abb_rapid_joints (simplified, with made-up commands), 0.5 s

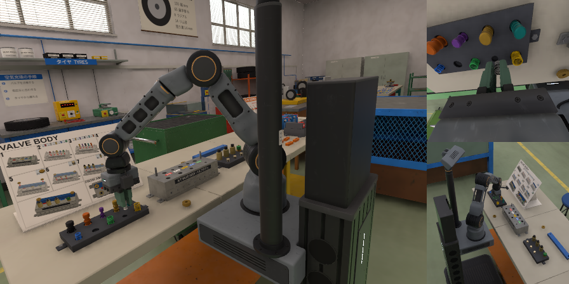R joints -46 25 106 0 49 45, 371 322 919, 1 1 -100, 2 -100 -1, 11. Torso joints 465. Base. Camera -321 617 1262, 67 -70 -24, -73 -68 -7
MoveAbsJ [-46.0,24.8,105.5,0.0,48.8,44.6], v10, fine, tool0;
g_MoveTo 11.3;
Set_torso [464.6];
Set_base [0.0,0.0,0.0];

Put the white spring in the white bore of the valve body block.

MoveAbsJ [-32.5,13.8,112.2,0.2,53.3,31.1], v300, fine, tool0;
g_MoveTo 0.3;
